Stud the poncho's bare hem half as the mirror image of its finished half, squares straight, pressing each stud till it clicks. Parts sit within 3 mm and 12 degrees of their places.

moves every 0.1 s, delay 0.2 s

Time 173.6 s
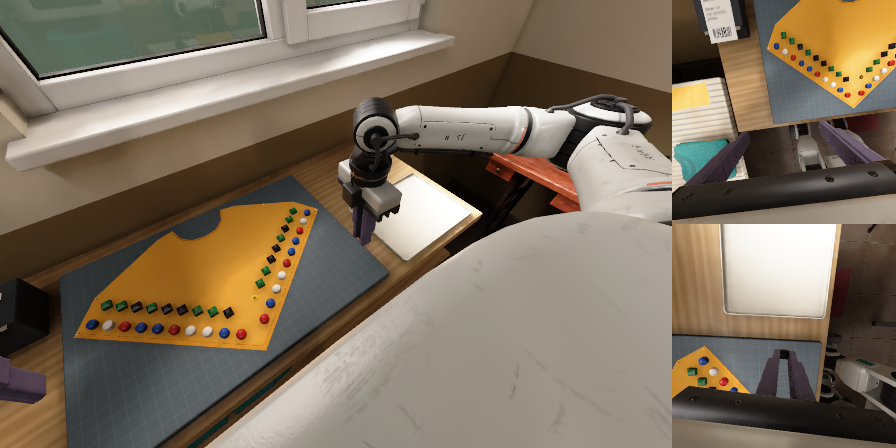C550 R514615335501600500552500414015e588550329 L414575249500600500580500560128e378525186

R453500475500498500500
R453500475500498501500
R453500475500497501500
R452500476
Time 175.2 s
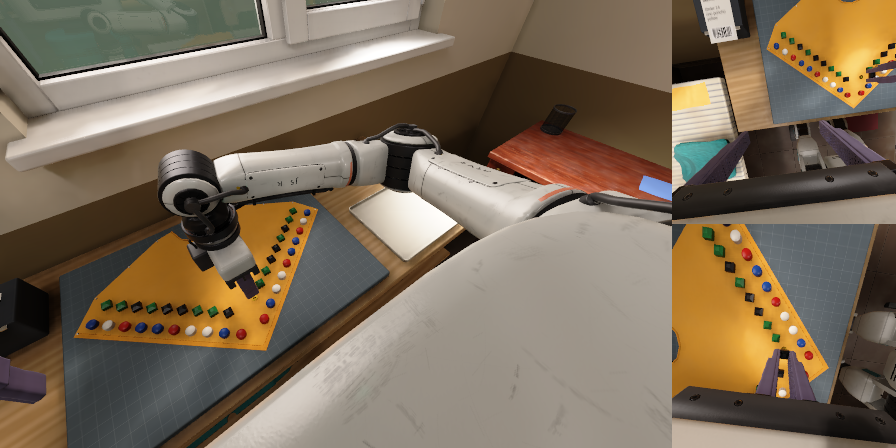C550 R459617307500600500560500420015e529560332 L414575249500600500580500560128e378525186

R497520498
R499514499
R500511500
R500510500
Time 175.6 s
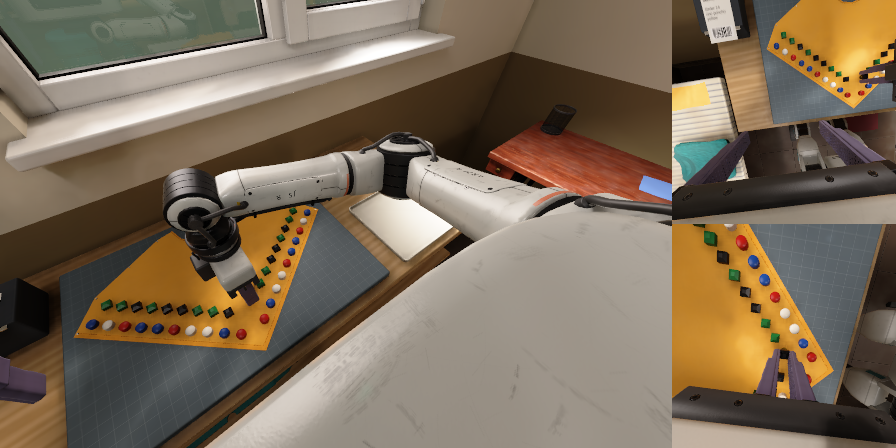C550 R458624306501600500560500420015e528563330 L414575249500600500580500560128e378525186

R500510499
R501515499
R501515499499500500500
hold
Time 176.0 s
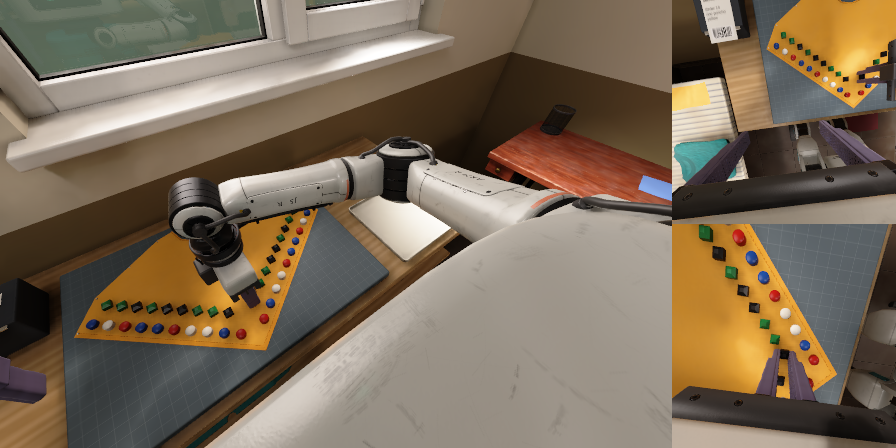C550 R458627307500600501560501420015e528564330 L414575249500600500580500560128e378525186

hold
R500510499
R500506499
R500503499
R500501499499500500510
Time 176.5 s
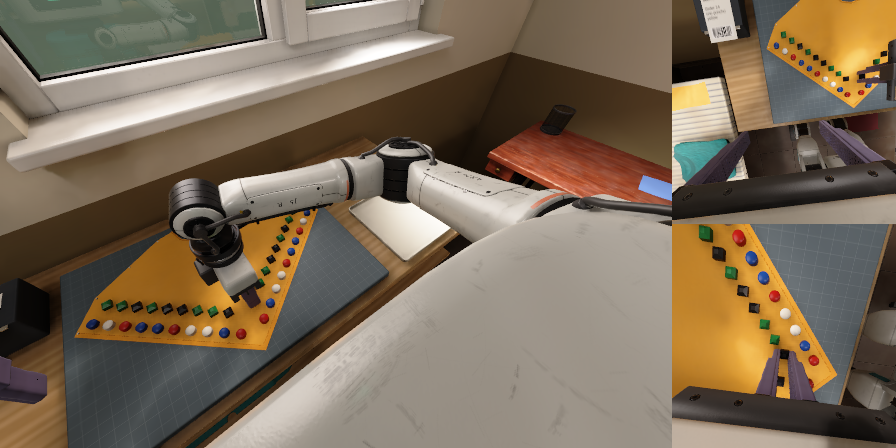C550 R458626307500600501560501420015e528564330 L414575249500600500580500560128e378525186

R500501499499500500507
hold
hold
hold
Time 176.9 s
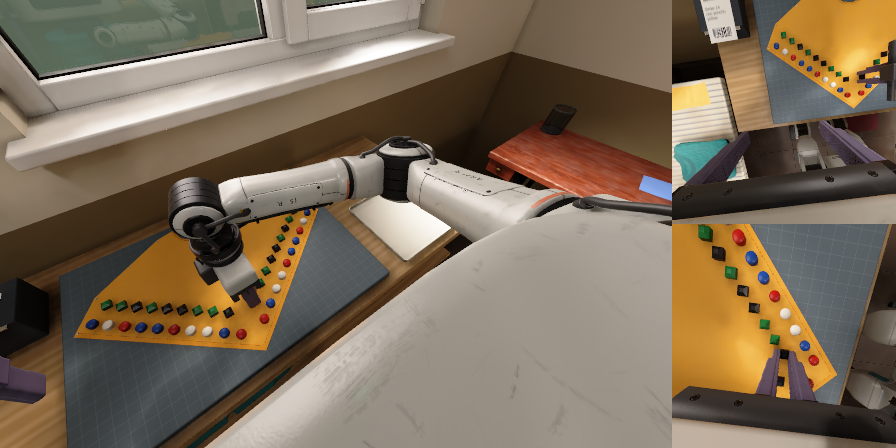C550 R458626306501600501560500420015e528564330 L414575249500600500580500560128e378525186

hold
R500497501
R500489501
R500480500500500500528
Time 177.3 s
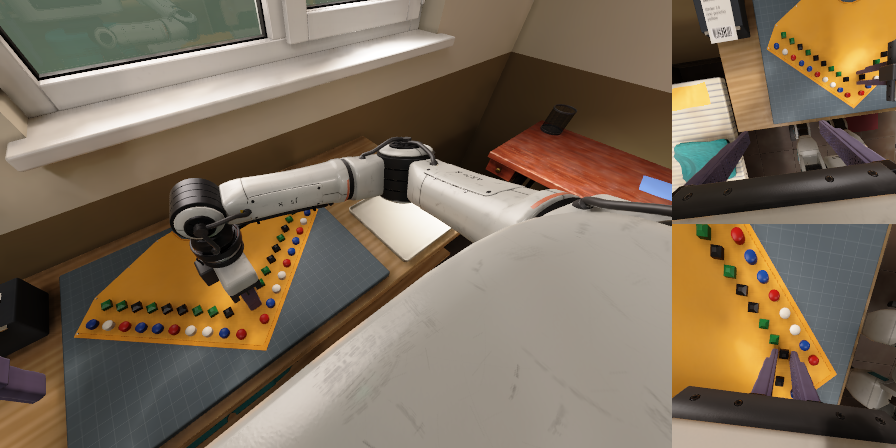C550 R458626306500600500560500420022e529564330 L414575249500600500580500560128e378525186

R504479499
R510481498
R517476497
R523469496500500500500e516475512
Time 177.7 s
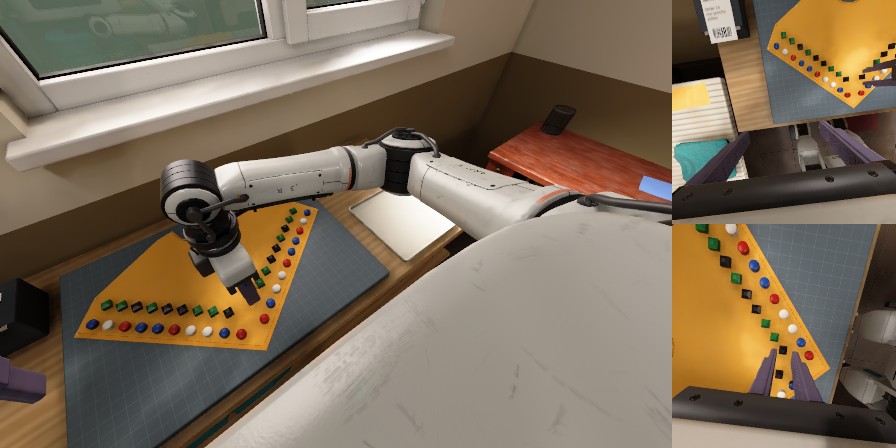C550 R459619306500600500560500420037e529561331 L414575249500600500580500560128e378525186

R527467496e519469513
R529469495e520468511
R531471494e523475509
R533473494e525476507
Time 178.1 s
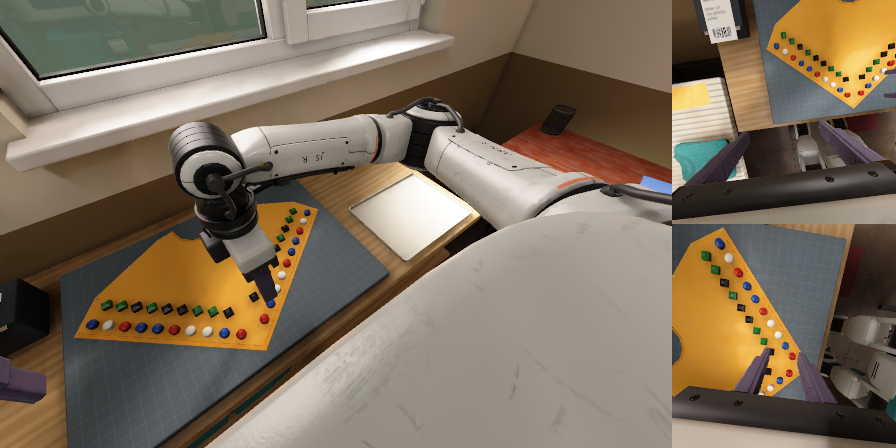C550 R470606304500600500560501420050e535552336 L414575249500600500580500560128e378525186

R536478494e527475505
R537483494e529481503
R529489495
R519495496
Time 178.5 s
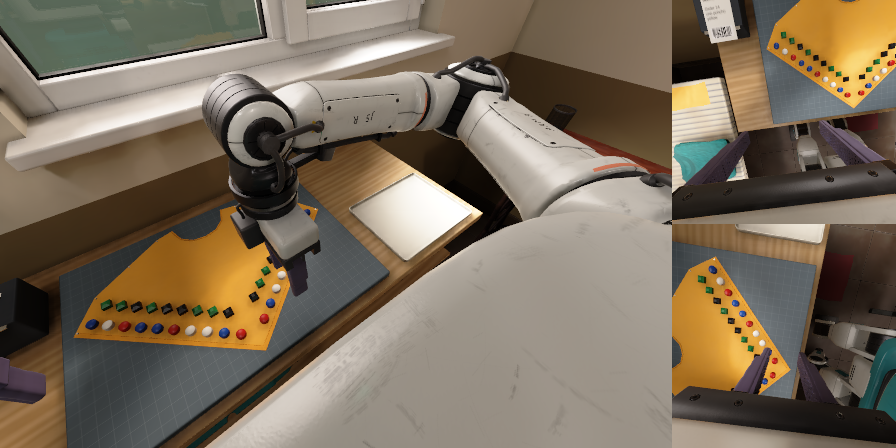C550 R485595301500600501560501420050e547540339 L414575249500600500580500560128e378525186

R509500498
hold
hold
hold
